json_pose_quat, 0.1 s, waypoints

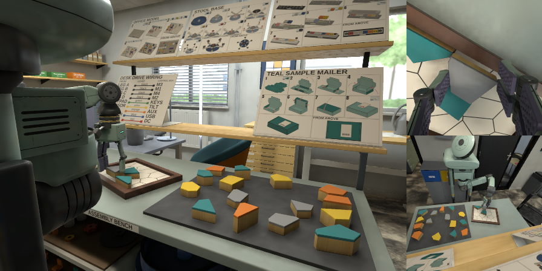R 534 219 64, 0 0 -100, -24 97 0, 60. Base. Camera 11 -396 310, 87 45 -18, 46 -89 1
{"arm": {"position": [0.534, 0.219, 0.064], "rotation": [0.001, -0.121, 0.993, 0.000], "gripper": 0.060}, "base": [0.000, 0.000, 0.000]}

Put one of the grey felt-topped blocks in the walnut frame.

{"arm": {"position": [0.534, 0.219, 0.046], "gripper": 0.051}}
